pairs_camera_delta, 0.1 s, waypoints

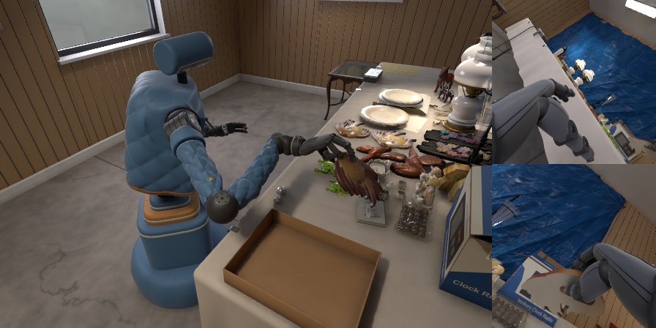R 304 -14 883, 77 64 -9, 40 -58 -70, 18, tips 17 30 123, 25 64 124, 6 66 124, -13 42 57. L -57 -188 1613, 51 32 -80, -84 40 -38, 96, tips 17 13 122, 29 -106 123, 6 -107 125, -18 -107 121. Camera 1455, -3 -82 -56

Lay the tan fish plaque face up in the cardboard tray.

R: position x=-10 y=+15 z=-23 rotation rx=+0.0 ry=+1.5 rz=+1.1 grip=-14 thumb thumb_x=+5 thumb_y=+37 thumb_z=-18 index index_x=-2 index_y=-21 index_z=-8 middle middle_x=+0 middle_y=-18 middle_z=-9 ring ring_x=+0 ring_y=-1 ring_z=+1 | L: position x=+0 y=+0 z=+1 index index_x=+0 index_y=+0 index_z=+0 middle middle_x=+0 middle_y=+0 middle_z=+0
